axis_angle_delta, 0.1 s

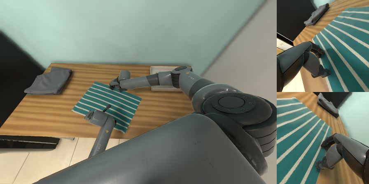R 599 -16 817, -1 0 -100, 70 71 -1, 56, tips 17 10 124, 27 83 125, 6 83 124, -16 83 121. L 407 178 818, 0 1 -100, -71 -70 0, 56, tips 17 -11 124, 27 -83 125, 6 -83 124, -16 -83 121. Base. Head -22 58. Camera 114 -26 1487, 49 -20 -85, -38 -93 0

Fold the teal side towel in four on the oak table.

right position: 0.0 -0.1 -0.4; gripper: 5.7; thumb: 0.0 0.0 0.0; index: 0.0 0.0 0.0; middle: 0.0 0.0 0.0; ring: 0.0 0.0 0.0
left position: 0.0 0.0 -0.3; gripper: 5.6; thumb: 0.0 0.0 0.0; index: 0.0 0.0 0.0; middle: 0.0 0.0 0.0; ring: 0.0 0.0 0.0
base: 0.0 0.0 0.0
head: 0.1 0.0
